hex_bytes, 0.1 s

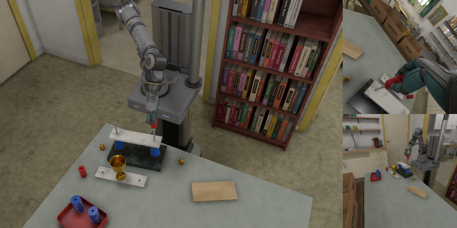R -66 888 812, 1 100 0, -22 0 -97, 18, tips 13 22 104, 17 53 105, 3 53 106. Base. Camera 1954, 0 73 69, 100 0 0

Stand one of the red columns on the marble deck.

800800800800800800F51800800800800800800800800800800800800
